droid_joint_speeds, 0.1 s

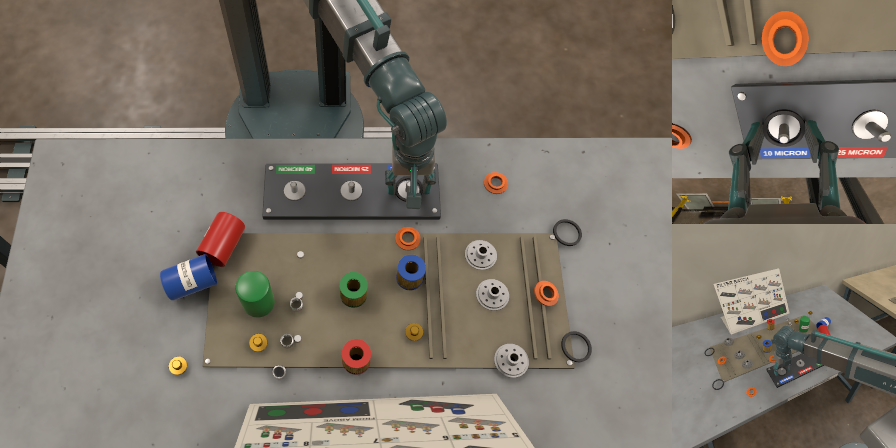R joints -29 82 87 41 1 -82 29, 560 284 27, 0 2 -100, 0 -100 -2, 53. Torso joints 698. Base. Camera 1167 167 1167, -42 -2 -91, 0 100 -2

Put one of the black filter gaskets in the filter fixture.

[0.00, -0.02, -0.002, -0.001, 0.00, 0.02, 0.00, 0.51, 0.000, 0.000, 0.000, 0.00]
